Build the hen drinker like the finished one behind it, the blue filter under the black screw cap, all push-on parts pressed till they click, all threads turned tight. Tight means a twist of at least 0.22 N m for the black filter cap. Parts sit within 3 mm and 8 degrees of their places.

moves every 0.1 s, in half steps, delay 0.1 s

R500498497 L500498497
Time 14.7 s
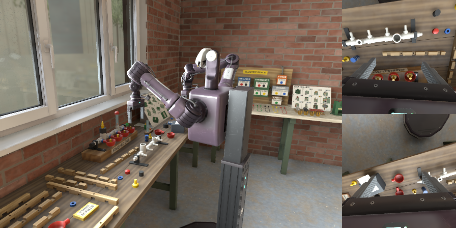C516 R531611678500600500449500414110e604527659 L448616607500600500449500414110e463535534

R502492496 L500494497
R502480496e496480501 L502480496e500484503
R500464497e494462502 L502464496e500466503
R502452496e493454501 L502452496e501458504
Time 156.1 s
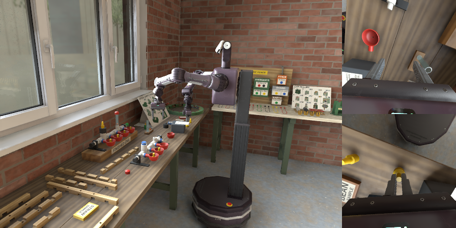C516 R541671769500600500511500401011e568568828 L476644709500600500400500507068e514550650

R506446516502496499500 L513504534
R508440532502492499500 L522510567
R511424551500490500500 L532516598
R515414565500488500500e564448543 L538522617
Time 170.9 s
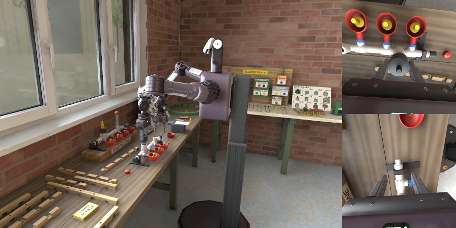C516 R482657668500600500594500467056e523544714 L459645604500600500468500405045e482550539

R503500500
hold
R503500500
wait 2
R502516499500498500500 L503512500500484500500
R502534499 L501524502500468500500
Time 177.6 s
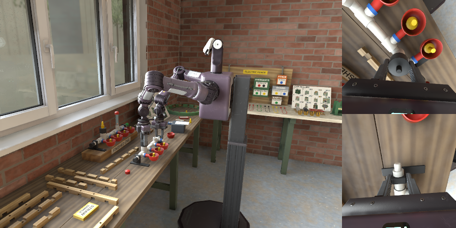C516 R481669668500600500595500468034e519552712 L459654604500600500543500410057e481546544

L501498502500496500500
L501498502500460500500
L503500500500414500500
L503500500500392500500
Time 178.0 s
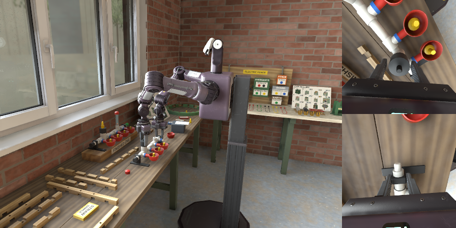C516 R481669668500600500595500468034e519552712 L459654604500600500555500416057e481546544

L503498500500386500500
L503498500500386500500e497518497
L503498500500386500500
L503498500500386500500
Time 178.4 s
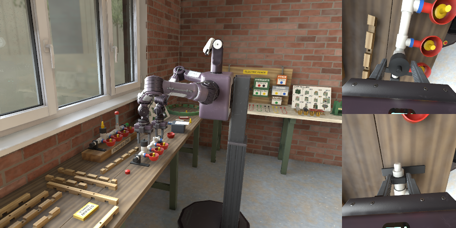C516 R481669668500600500595500468034e519552712 L459654604500600500599500486057e481551541

L503500500500386500500
L503498500500386500500e499516498
L503498500500386500500
L503498500500386500500
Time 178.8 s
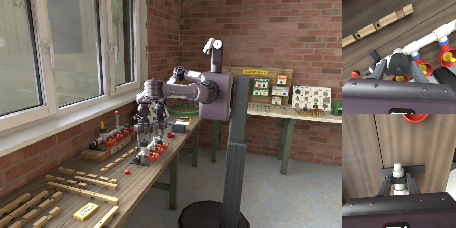C516 R481669668500600500595500468034e519552712 L459654604500600500574500567057e481556540

L500498500498386501500
L501500502498386501500e497500505
L503500500500386500500e496492511
L503498500500388500500
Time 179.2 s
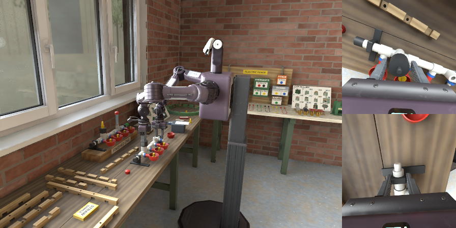C516 R481669668500600500595500468034e519552712 L459654604500600500495500600057e481558539

L503498500500386500500e498500501
L504500499500386500500e498496504
L501498502500386500500
L501498502500386500500e496498508
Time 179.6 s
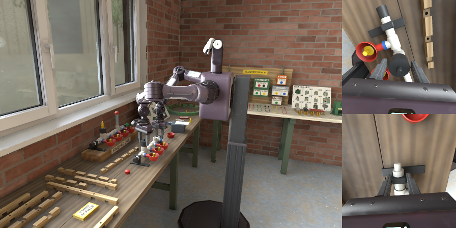C516 R481669668500600500595500468034e519552712 L459654604500600500420500560057e481558539

L503498500500386500500
L503498500500386500500e498506504
L503500497500386500500e498496507
L503498500500386500500
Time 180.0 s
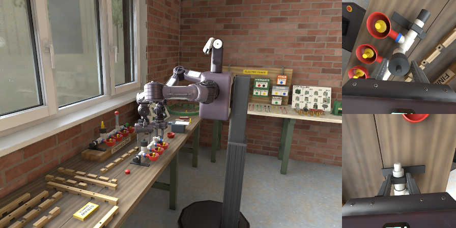C516 R481669668500600500595500468034e519552712 L459654604500600500403500477057e481559539

L501496502500386500500e498508501
L503498500500386500500
L503498500500390500460
L503498500500426500460e498510501
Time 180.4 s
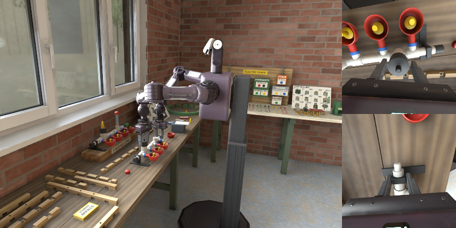C516 R481669668500600500595500468034e519552712 L459654604500600500456500410057e481560539

L502500499500470500460
L503498500
hold
L503498500500502500490
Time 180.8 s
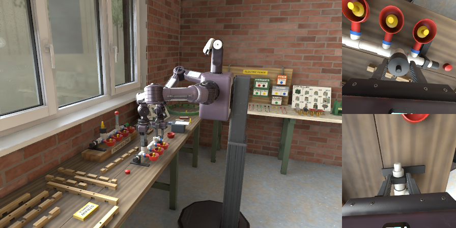C516 R481669668500600500595500468034e519552712 L459654604500600500488500401046e481561538

L503498500500502500490
L503498500500500500490
hold
hold
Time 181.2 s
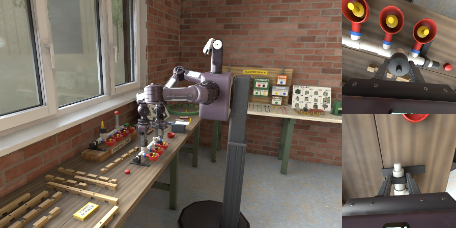C516 R481669668500600500595500468034e519552712 L459654604500600500488500401046e481561538

hold
hold
L503500500500546500500
L503500500500594500500e496486511
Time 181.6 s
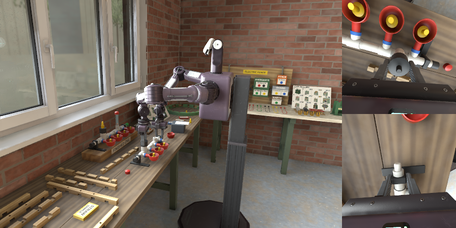C516 R481669668500600500595500468034e519552712 L459654604500600500488500401046e481561538

L503500500500608500500
L502500499500608500500
L502500499500608500500e496484514
L502500499500608500500
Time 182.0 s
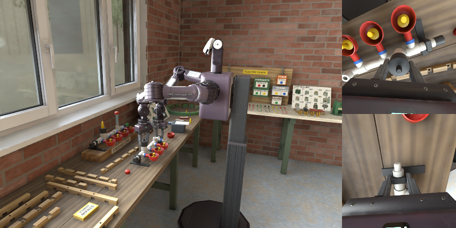C516 R481669668500600500595500468034e519552712 L459654604500600500422500437046e481558539

L502500499500608500500
L502500499500610500500e497484513
L502500499500610500500
L502502499500608500500
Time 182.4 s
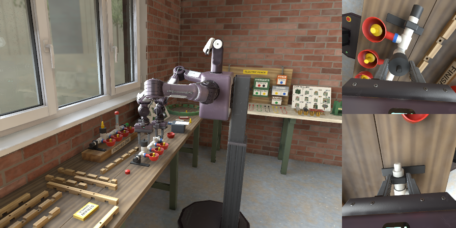C516 R481669668500600500595500468034e519552712 L460654604500600500401500516046e481554541

L500502500500608500500e497482513
L500500500500608500500
L500500500501610502500
L500502500501610502500
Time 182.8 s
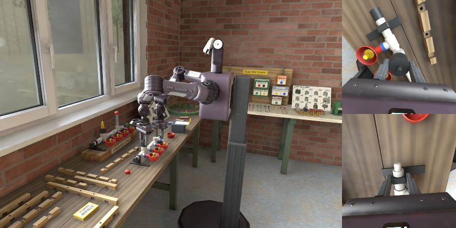C516 R481669668500600500595500468034e519552712 L460654604500600500445500584046e481550542

L500502500500608500500e498498507
L500502500501608502500
L500502500501608502500e498504501
L500502500500608500500
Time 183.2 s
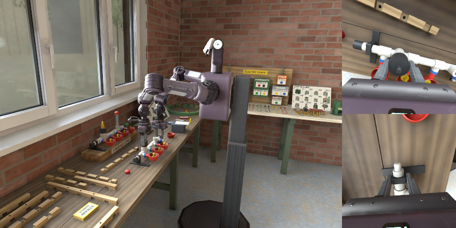C516 R481669668500600500595500468034e519552712 L460654604500600500526500597046e481548543

L500500500500608500500e497506505
L501500502501604502500
L501500502500578500500
L501500502500552500500
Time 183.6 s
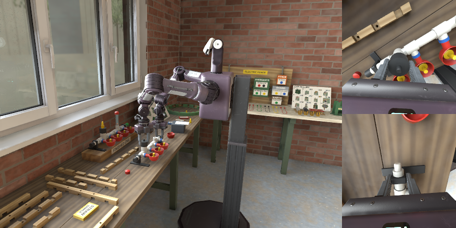C516 R481669668500600500595500468034e519552712 L460654604500600500588500547046e481548543

L501500502500538500500
L501500502500536500500e497512500
L501500502500536500500
L501500502500540500500e497510503
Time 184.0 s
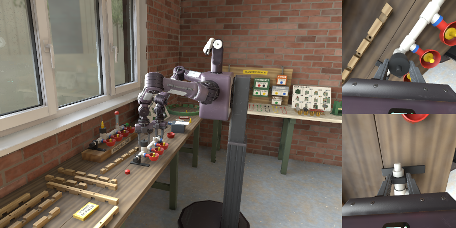C516 R481669668500600500595500468034e519552712 L460654604500600500599500514046e481548543

L501500502500566500500
L501500502500590500500e497506505
L501500502500576500500
L501500502500550500500
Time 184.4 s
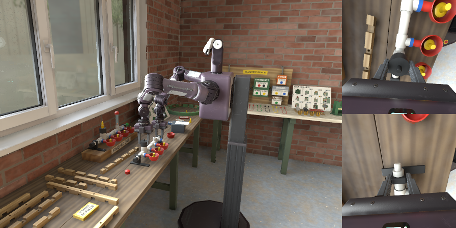C516 R481669668500600500595500468034e519552712 L459655604500600500594500465046e481549543

L501500502500538500500
L501500502500536500500
L501500502500536500500
L503500500500538500500
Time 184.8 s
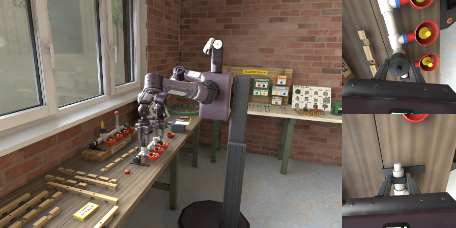C516 R481669668500600500595500468034e519552712 L459655604500600500577500436046e481548543

L503500500500546500500
L503500500500550500500
L503500500500534500500
hold
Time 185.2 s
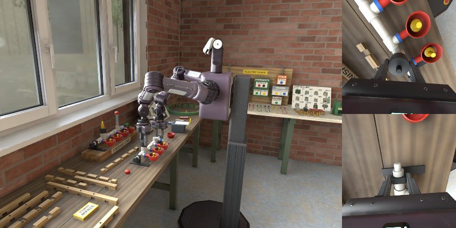C516 R481669668500600500595500468034e519552712 L459655604500600500548500412046e481546544

hold
L503500500500500500511
hold
hold
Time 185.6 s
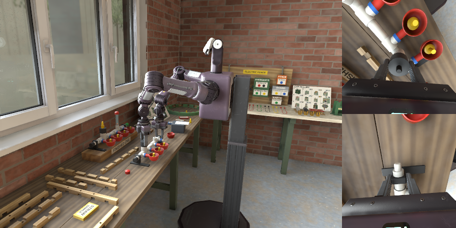C516 R481669668500600500595500468034e519552712 L459655604500600500546500411046e481546544

hold
L503500500
hold
L503498500500492500500
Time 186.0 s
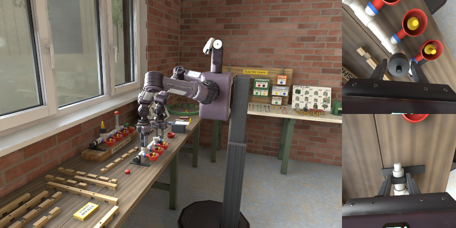C516 R481669668500600500595500468034e519552712 L459655604500600500546500411057e481546544

L503496500500452500500
L503496500500408500500
L501498502500390500500
L500498500500386500500e497520497
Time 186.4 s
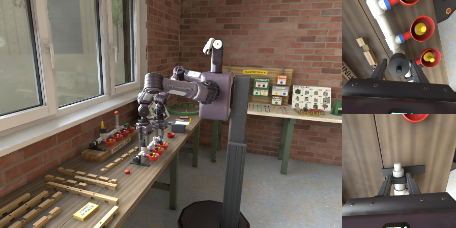C516 R481669668500600500595500468034e519552712 L460655604500600500575500433057e481548543

L503498500500386500500
L503498500500386500500
L502498499500388500500
L503498500498388501500e499514496
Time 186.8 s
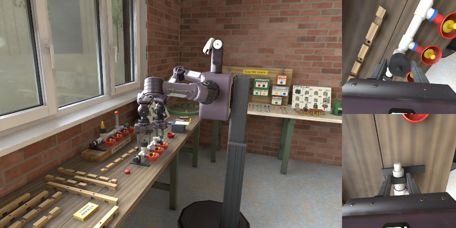C516 R481669668500600500595500468034e519552712 L459655604501600500599499515057e481553541

L503500500498386501500
L501498502500386500500
L503498500500386500500e499516496
L502498499500386500500
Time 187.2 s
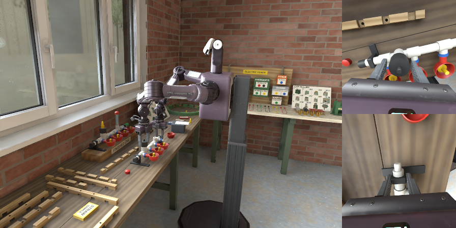C516 R481669668500600500595500468034e519552712 L459655604500600500552500585057e481557539

L503500500500388500500e498506501
L503500500500386500500e496494511
L501498502498386501500
L501498502498386501500e497502505
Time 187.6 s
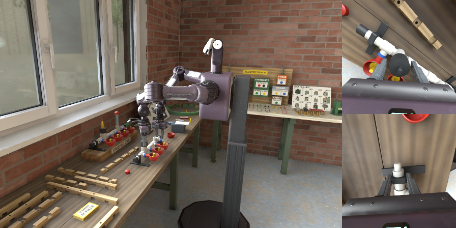C516 R481669668500600500595500468034e519552712 L460655604500600500468500595057e481558539

L504500499500388500500e498498504
L503496500500388500500
L503498500500386500500e498496504
L502500499500386500500
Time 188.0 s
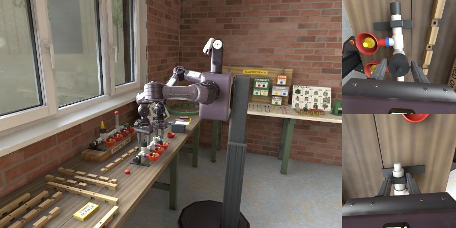C516 R481669668500600500595500468034e519552712 L459654604500600500407500537057e481559539

L501498502500386500500e497506505
L503498500500386500500e496494508
L503500500500386500500
L503498500500386500500e498510504
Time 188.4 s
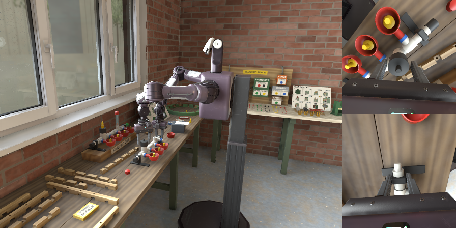C516 R481669668500600500595500468034e519552712 L459655604500600500412500452057e481558539

L502498499500388500500
L503498500500396500460
L503498500500434500460
L502498499500478500460
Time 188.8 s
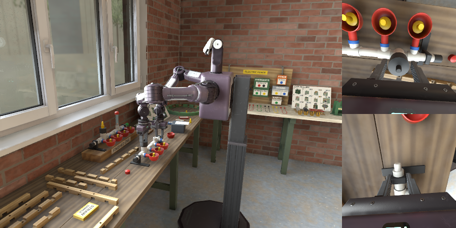C516 R481669668500600500595500468034e519552712 L459655604500600500478500402057e481561539

hold
L503498500501500502460
L503498500500500500490
L503498500500500500490
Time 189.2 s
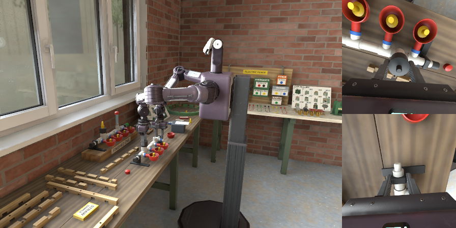C516 R481669668500600500595500468034e519552712 L459654604500600500488500401045e481562538

L503498500501500502490
hold
hold
hold
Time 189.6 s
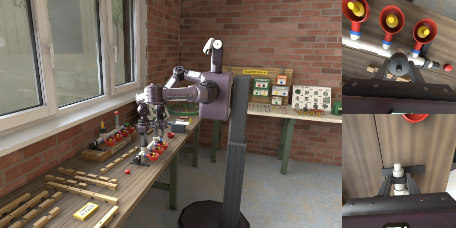C516 R481669668500600500595500468034e519552712 L459654604501600500488500401045e481562538

hold
L503500500500548500500e496488508
L503500500500594500500
L503500500500608500500
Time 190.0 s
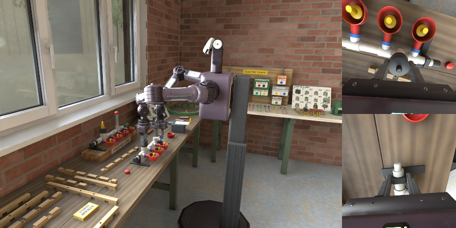C516 R481669668500600500595500468034e519552712 L459654604501600500473500404045e481560539

L502500499501608502500e498484510
L502500499501608502500
L502500499500608500500
L502500499500608500500e498486510
